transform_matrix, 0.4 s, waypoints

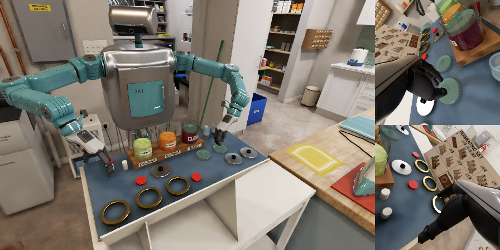R 502 -319 1025, 0 0 -100, 83 56 1, 96, tips 15 -12 123, 21 101 126, 4 106 125. L 509 223 963, 0 0 -100, -33 95 0, 17, tips 15 -30 125, 21 -62 125, 4 -62 126. Base. Camera 1086 -331 1480, -74 46 -49, 51 86 4
right matrix: -0.561 0.828 0.005 0.502 0.828 0.561 0.002 -0.319 -0.001 0.005 -1.000 1.025; gripper: 0.096; thumb: 0.015 -0.012 0.123; index: 0.021 0.101 0.126; middle: 0.004 0.106 0.125
left matrix: -0.945 -0.327 -0.003 0.509 -0.327 0.945 -0.001 0.223 0.004 0.000 -1.000 0.963; gripper: 0.017; thumb: 0.015 -0.030 0.125; index: 0.021 -0.062 0.125; middle: 0.004 -0.062 0.126
base: 0.000 0.000 0.000

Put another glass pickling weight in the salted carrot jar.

right matrix: -0.554 0.832 0.005 0.502 0.832 0.554 0.001 -0.319 -0.002 0.005 -1.000 1.025; thumb: 0.015 -0.013 0.123; index: 0.021 0.105 0.124
left matrix: -0.945 -0.327 -0.003 0.509 -0.327 0.945 -0.001 0.223 0.003 0.000 -1.000 0.950; gripper: 0.031; thumb: 0.015 -0.023 0.125; index: 0.021 -0.069 0.125; middle: 0.004 -0.069 0.126
base: 0.000 0.001 0.001
